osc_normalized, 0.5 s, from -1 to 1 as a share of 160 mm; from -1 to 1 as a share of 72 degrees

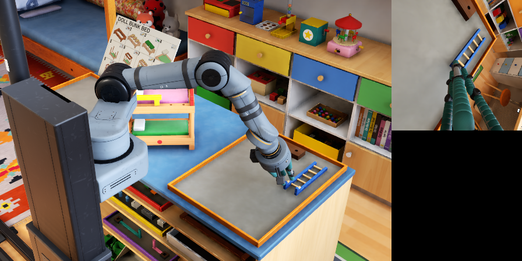R 574 -265 63, 53 -1 -85, 85 0 53, 23. Base. Camera -570 -937 1106, 60 57 -55, 69 -72 1

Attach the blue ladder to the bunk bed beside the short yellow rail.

[-0.006, 0.017, -0.160, 0.005, 0.005, 0.000, 0.64, 0.000, 0.000, 0.000]
